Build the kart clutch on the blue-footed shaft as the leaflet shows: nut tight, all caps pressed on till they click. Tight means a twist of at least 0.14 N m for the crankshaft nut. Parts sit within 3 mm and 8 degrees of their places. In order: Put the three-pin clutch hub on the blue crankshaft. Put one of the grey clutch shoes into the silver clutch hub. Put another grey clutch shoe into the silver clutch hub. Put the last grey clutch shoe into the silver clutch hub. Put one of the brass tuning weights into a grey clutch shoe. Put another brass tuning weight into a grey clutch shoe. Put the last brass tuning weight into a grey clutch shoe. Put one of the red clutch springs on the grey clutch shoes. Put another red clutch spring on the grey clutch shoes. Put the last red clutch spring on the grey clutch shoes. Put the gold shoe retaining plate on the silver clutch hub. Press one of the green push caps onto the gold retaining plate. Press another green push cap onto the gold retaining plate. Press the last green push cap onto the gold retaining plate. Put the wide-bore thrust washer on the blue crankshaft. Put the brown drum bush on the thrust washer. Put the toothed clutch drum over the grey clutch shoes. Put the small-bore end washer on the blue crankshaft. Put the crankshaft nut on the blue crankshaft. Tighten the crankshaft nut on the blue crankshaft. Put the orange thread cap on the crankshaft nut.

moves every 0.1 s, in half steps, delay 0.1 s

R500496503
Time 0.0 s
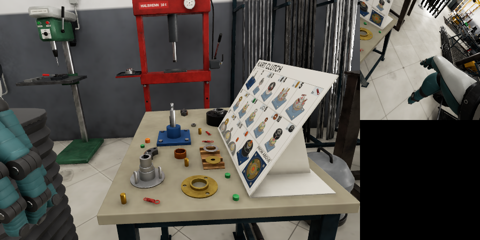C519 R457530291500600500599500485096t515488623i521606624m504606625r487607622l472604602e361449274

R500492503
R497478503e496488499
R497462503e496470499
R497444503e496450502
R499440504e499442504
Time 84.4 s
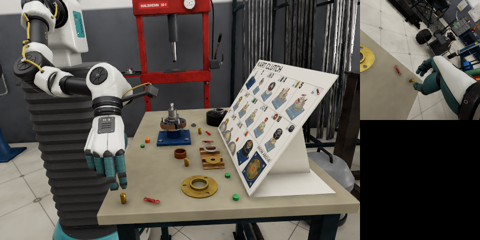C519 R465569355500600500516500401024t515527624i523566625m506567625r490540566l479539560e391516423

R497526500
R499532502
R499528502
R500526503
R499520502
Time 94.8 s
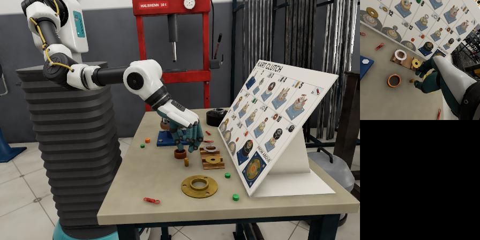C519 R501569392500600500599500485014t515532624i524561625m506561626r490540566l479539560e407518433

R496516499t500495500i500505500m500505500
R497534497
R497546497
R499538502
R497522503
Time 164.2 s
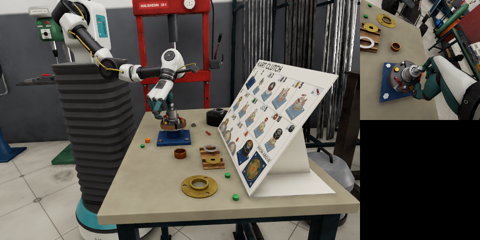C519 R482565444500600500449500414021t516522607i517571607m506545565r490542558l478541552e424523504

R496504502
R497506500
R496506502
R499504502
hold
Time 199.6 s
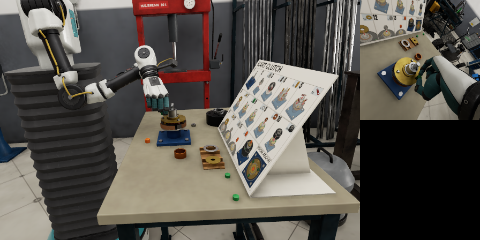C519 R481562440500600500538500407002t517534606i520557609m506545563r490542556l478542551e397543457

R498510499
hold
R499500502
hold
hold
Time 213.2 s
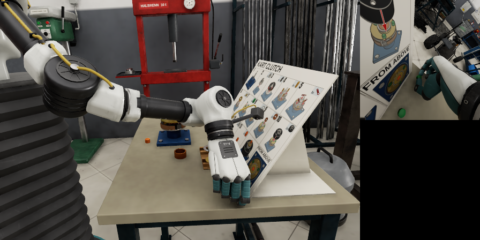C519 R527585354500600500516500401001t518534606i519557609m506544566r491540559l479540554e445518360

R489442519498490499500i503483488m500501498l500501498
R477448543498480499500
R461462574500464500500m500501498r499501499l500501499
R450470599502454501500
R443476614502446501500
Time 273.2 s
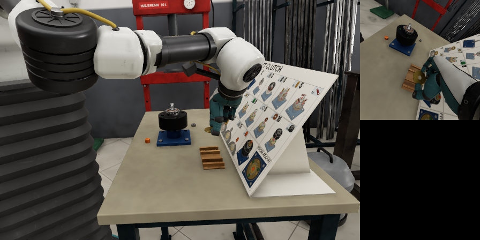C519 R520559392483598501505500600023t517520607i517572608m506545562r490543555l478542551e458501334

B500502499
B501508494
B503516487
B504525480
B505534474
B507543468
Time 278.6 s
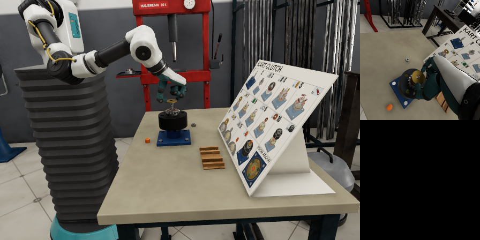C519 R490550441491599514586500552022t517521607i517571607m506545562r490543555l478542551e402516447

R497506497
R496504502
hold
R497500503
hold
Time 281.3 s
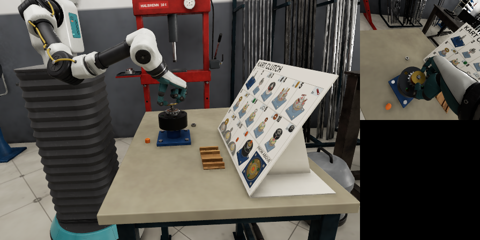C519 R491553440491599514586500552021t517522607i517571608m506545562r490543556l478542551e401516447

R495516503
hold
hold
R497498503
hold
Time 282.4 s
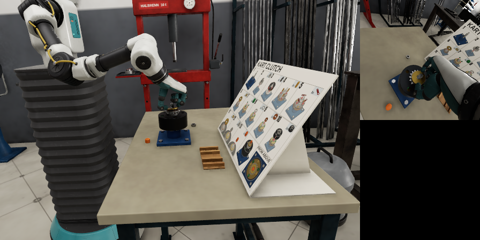C519 R490556440491599514586500552022t516521607i517572608m506545562r490543556l478542551e401517448

Rt499494501i499507500m500499503r500499502l500499501
Rm500499507r500496504l501497503
Rm500499509r500499505l500499504
Rr500499503l500499503
R496486502m500500504r500501505l501499505
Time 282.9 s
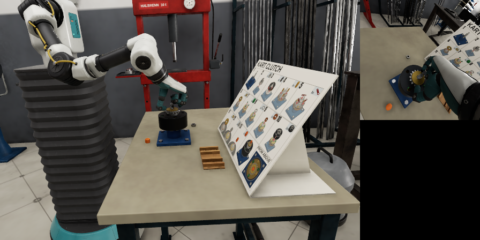C519 R490556440491599514586500552031t515515608i516579608m506543570r490541560l478540554e401517448

R496470502m500500503
R499454507498502499500l501500504
R503444515498508499500r500500502l500500502
R510456540497518497500
R520482572494532498500r500499501
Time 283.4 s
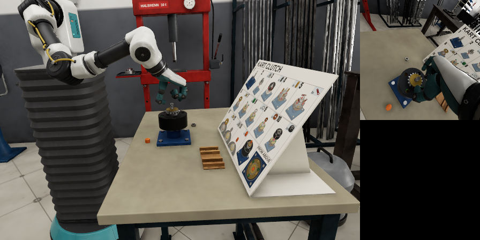C519 R491548442492599513587500549031t515515608i516579608m506543574r490541565l479539559e401517447

R532514598493544496500r500499501
R541540603491550498500
R546558597491550498500
R549570594490550499500
R547572584490548499500
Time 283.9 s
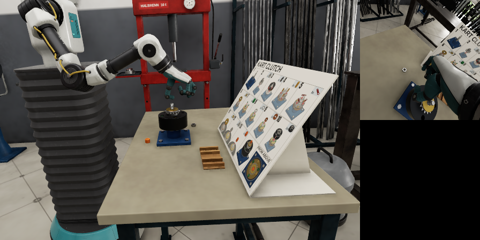C519 R500555463498600510599500515031t515515608i516579608m506543574r490540566l479539560e404530473

R543572573487548500500
R532566546487548500500
R520556517489546501500
R511548493492538501500
R503542490494524500500
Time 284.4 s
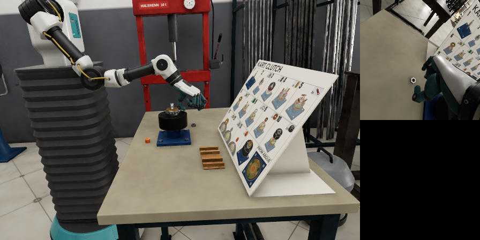C519 R509572473499600501596501473031t515515608i516579608m506543574r490540566l479539560e408530492

R500532494496512499500
hold
R499502502
hold
hold
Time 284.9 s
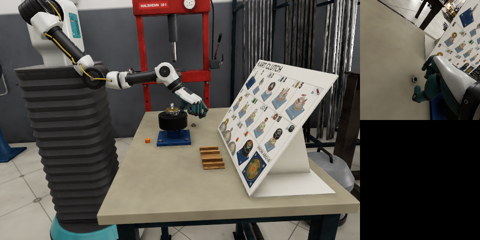C519 R510577472500600500595500468031t515515608i516579608m506543574r490540566l479539560e408530493

R498512499t501504499i501494499
R498526496t501503500i500499500
R497534497t500503500i500498499m500500499r500500498l500500499
R498528499t501505500i501495500m500500501r499500500l501500500
R499524502t501505499i501495500m500500501r500500501
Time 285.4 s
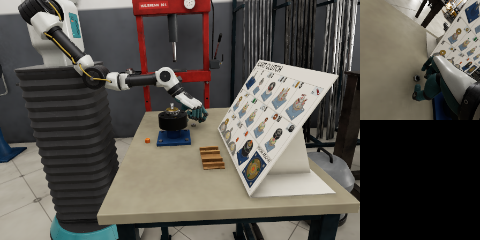C519 R510582471500600500595500468025t516519607i516575608m506543574r490540565l479539559e408530493

R499520502i501495500r500500501l500500501
R497512503i500497500
Rt500501500
Rt500502500m500500499
Rt499500499i500498499l500500499
R497498500t500503499i501495499m500500497r500500497l501500498
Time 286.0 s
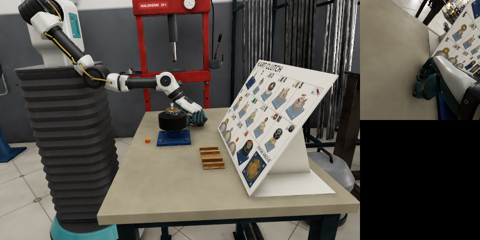C519 R510586472500600500595500468017t517524606i517569608m506543574r490540566l478539560e408530493

Rt500501500i500501500m500500501r500500499l501500500
Ri500502501m500500501r500500501
Rl500500501
R500498500t500499500
hold
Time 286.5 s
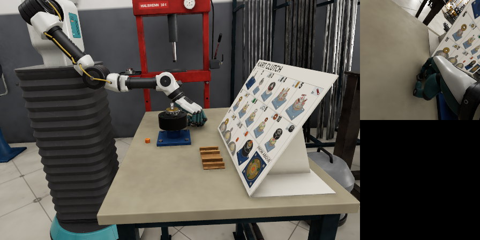C519 R510586471500600500595500468015t517525606i517568607m506543574r490540566l479539560e408530493

hold
Ri499502501
hold
Rt501505501i500496501
Rt501505500
R496498502i501495500
R496498502t500502500i501495500
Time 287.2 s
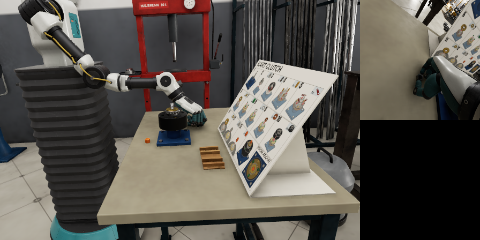C519 R510586471500600500595500468009t518530606i518564607m506543574r490540566l479539560e408530492

Ri501495500
Rt500502500i500495500
Rt500500499i500499499r500500499
Rt500504497i500496497m500500497r500500497l500500498
Rt501508496i501493496l501500497
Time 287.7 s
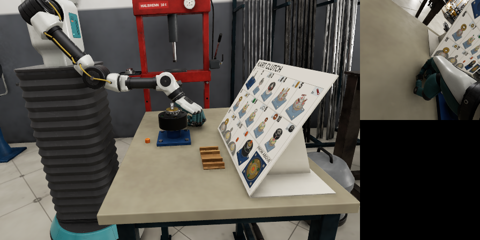C519 R510586471500600500595500468007t517530606i518561607m506543573r490540565l479539559e408530492

Rm500500497r500500497
Rt501508496i502491496m500500497r500500497l501501497
Rm500500497r500500497
Ri502490496m500500497r500500497l500500498
Rm500500497r500500497l500500498
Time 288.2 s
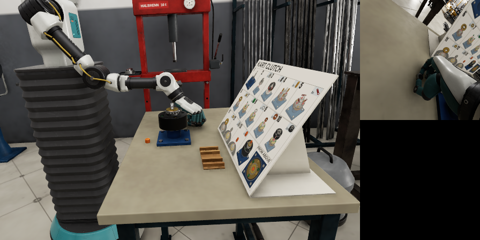C519 R510586471500600500595500468006t519531606i519561607m506543568r490540560l479540555e408530492

R499486502
R497468503t500508496m500500497r500501498l500501498
R499442502500496500500
R499424502500486500500
R498408499500472500500m500501498r500501498l500501499
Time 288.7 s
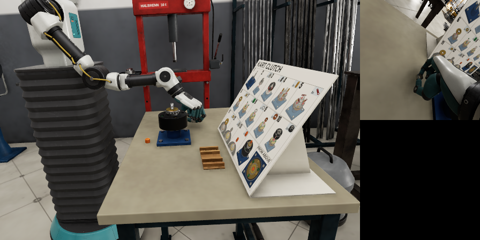C519 R510575471500600500596500473006t518531606i519561608m506544564r490541558l479541552e408530492

R496396499500458500500
R495384493500446500500
R492380491500438500500i501490495m500501499r499502499l500501499
R487388478500434500500
R476408464502434501500
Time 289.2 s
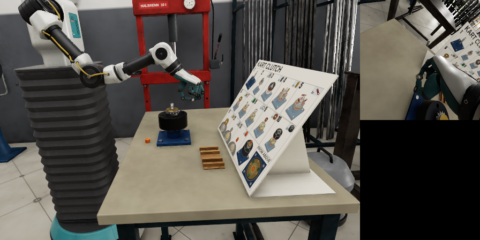C519 R508552469500600499599500513007t518531606i518561608m506545562r490543556l478542551e410527481

R462436442502432501500
R451462422502432501500
R443482410500432500500
R443490407502436501500
R448498416503442500500
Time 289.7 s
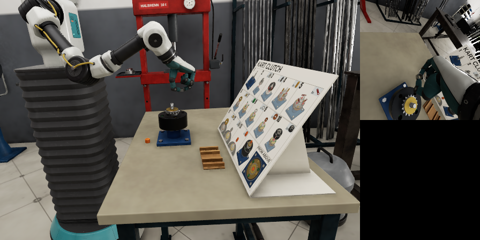C519 R496544449500600499574501567007t518531606i518561608m506545562r490543556l478542551e408518456

R457504433503452500500
R469516456500464500500
R482526477500478500500
R491526492500490500500
R496516499
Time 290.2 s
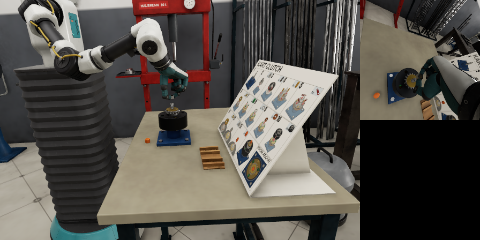C519 R491549441500600500557500582007t518531606i518561608m506545562r490543556l478542551e407513449

hold
hold
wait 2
Rt499508496i502490494
R499494504
hold
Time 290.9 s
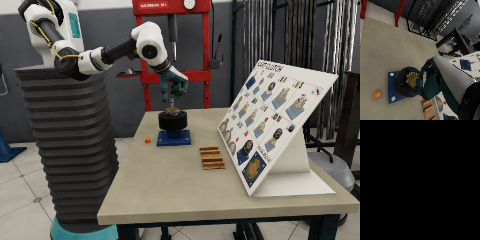C519 R491550441500600500557500582007t518531606i518561608m506545562r490543556l478542551e407513449

hold
hold
R496502502
R497508500
R497512500
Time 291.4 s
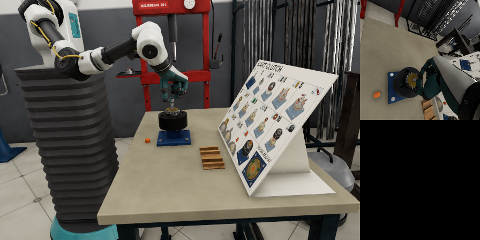C519 R491551441500600500557500582007t518532606i518561608m506545562r490543556l478542551e407513449

R499508502
R499504502
hold
hold
hold
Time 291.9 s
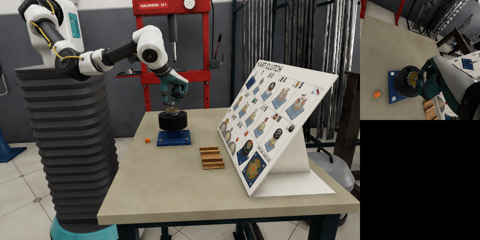C519 R491552441500600500557500582007t517532606i518561608m506545562r490543556l478542551e407514450

hold
R497506503
R497514503
R497514503
R497504503
hold
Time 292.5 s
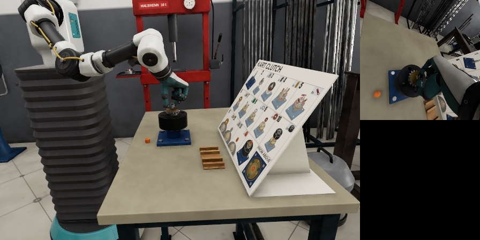C519 R491555441501600500558500582007t517531607i518561608m506545562r490543556l478542551e407514450

hold
R496498502499522502500
R495498503499546502500
R493498502500568500500
R493498502500580500500
R495498503500588500500
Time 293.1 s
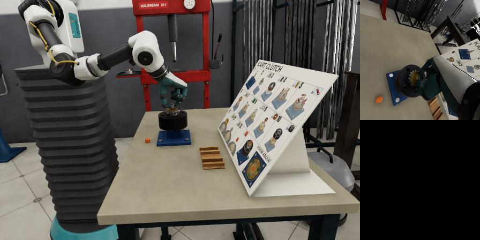C519 R491555440500600500584500555007t516532606i518561608m506545562r490543556l478542551e397521448

R495498503500590500500
R495498503500588500500
R495498503500588500500
R493498505499590502500
R495498506499588502500
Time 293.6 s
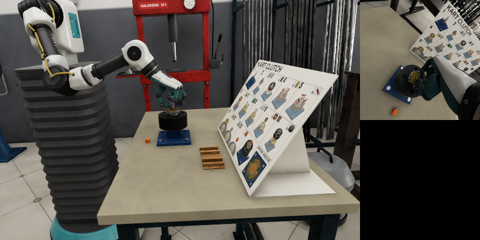C519 R490555440500600500600500492007t516532606i518561608m506545562r490543556l478542551e391530458

R495498506497580500500
R496498505498566499500
R496498505500542500500
hold
hold
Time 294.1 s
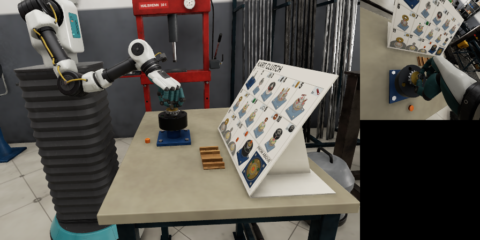C519 R490555440500600500582500443007t516532606i518561608m506545562r490543556l478542551e395533469

hold
Rt501504499i501494498
Rt499500500i500499500
Rt500498500i500502500
Rt500496500i500504500
Rt500495501i499504500
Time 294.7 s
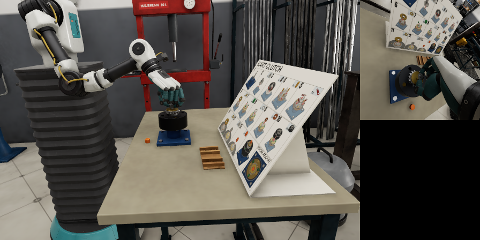C519 R490555440500600500582500443010t516530607i518564608m506545562r490543556l478542551e395533469

R499496502t500497500
Rm500499505r500498504l500498503
Rt501500499m500498507r500499504l501497505
R495496512m500499508r500498507l500499503
R491496529m500500506r500500504l501499505
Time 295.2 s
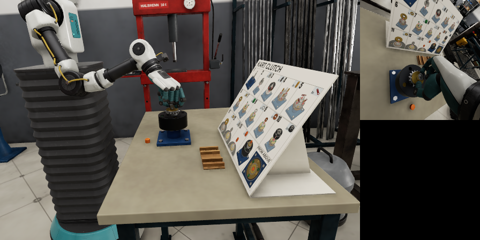C519 R490555441500600500582500443013t517527606i517566608m506544570r490541562l478540555e395533469

R482496524m500500505r500500503
R467496493i500500499r500500502l501499504
R476498464r500500502
R507500451i501493498
R541498477i501493498r500499501
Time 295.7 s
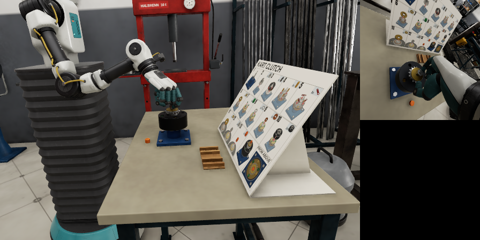C519 R487555438499600500582501443014t517526606i517568608m506543574r490541565l479539559e392534466

R555494515i500498499r500499501
R531496544i500501500
R489496553t504503500
R463498531t508504499
R448500490t503502499
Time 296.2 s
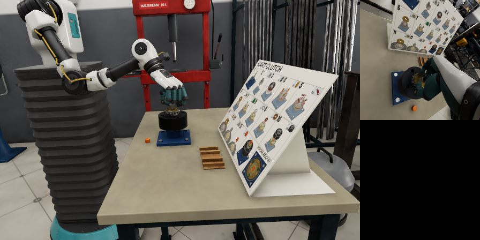C519 R489555444501600500582500443014t518527607i518569608m506543574r490540566l479539560e395534472

R470498459t500500499
R504500446t499500500i499495499
R536498473i500493499
R554494514i500498500
R528496547
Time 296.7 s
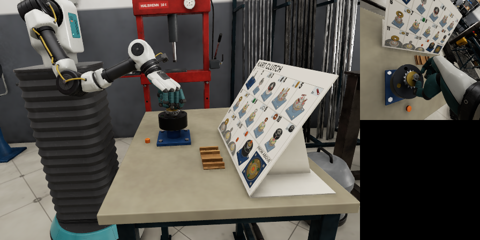C519 R492555437499600500582501443015t514525607i517566608m506543574r490540566l479539560e398532468

R491496558i500501500
R463496537t508503499
R450500491
R470498459
R502500444t499500500i499495499
